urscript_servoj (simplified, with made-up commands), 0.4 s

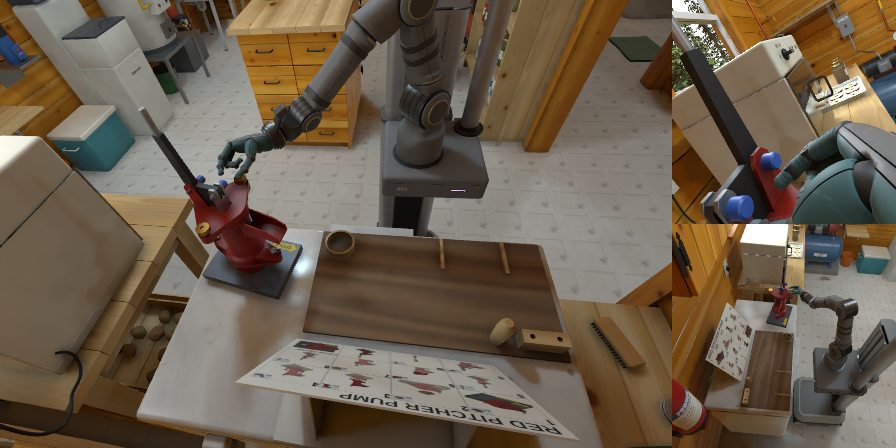R joints 52 8 -11 125 -25 -35 101, 370 -420 282, 95 -18 -25, -18 -98 0, 18, tips 13 18 104, 13 60 105, 6 37 62. Torso joints 580. Base. Camera 846 -90 722, -61 -15 -78, -13 99 -9
servoj([0.9082, 0.1414, -0.1861, 2.1899, -0.4438, -0.6043, 1.7632])
rq_move(198)
set_thumb([0.013, 0.018, 0.104])
set_index([0.013, 0.060, 0.105])
set_middle([0.006, 0.037, 0.062])
set_torso([0.580])
set_base([0.000, 0.000, 0.0000])

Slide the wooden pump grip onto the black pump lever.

servoj([0.8962, 0.0556, -0.1680, 2.1807, -0.5179, -0.5120, 1.8299])
rq_move(161)
set_thumb([0.013, 0.010, 0.104])
set_index([0.013, 0.068, 0.105])
set_middle([0.006, 0.037, 0.061])
set_base([0.000, 0.000, -0.0001])
